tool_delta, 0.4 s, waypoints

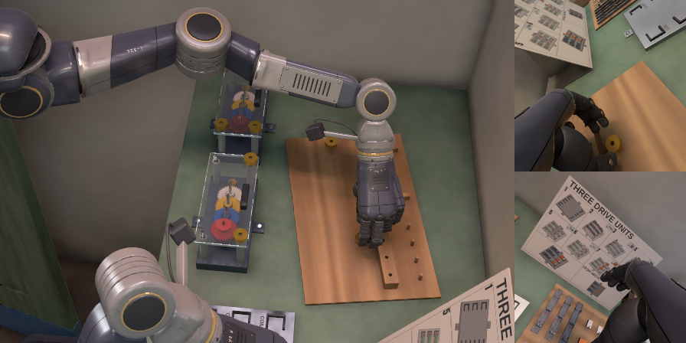R 3 861 395, 0 100 0, 100 0 -9, 96, tips 15 -12 123, 21 106 124, 4 106 125, -13 107 122, -28 104 102. L 202 1119 799, 0 100 0, -11 0 99, 33, tips 15 -23 124, 24 -71 126, 6 -71 125, -10 -40 66, -21 -39 60. Base. Camera 1166, 1 77 64, 100 -1 0

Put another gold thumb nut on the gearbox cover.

R500500500500500500500 L501500524500500500499t500500500i500500500m500500500r500500500l500500500 B500500500
